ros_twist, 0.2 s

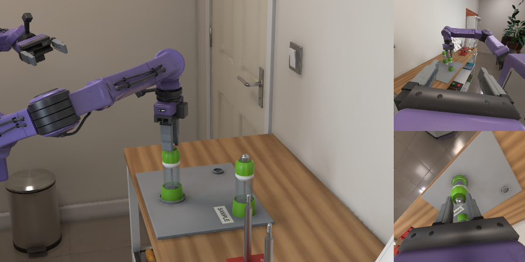R 499 -407 1052, 0 0 -100, 76 65 0, 31. L 337 58 1221, 13 -99 -7, -97 -12 -21, 94. Camera -171 -1675 1630, 48 80 -35, 86 -51 -1

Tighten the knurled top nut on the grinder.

right_twist: {linear: {x: 0.000, y: 0.000, z: 0.000}, angular: {x: 0.00, y: 0.00, z: 0.00}}
right_gripper: {position: 0.031}
left_twist: {linear: {x: 0.000, y: 0.000, z: 0.000}, angular: {x: 0.00, y: 0.00, z: 0.00}}
left_gripper: {position: 0.094}
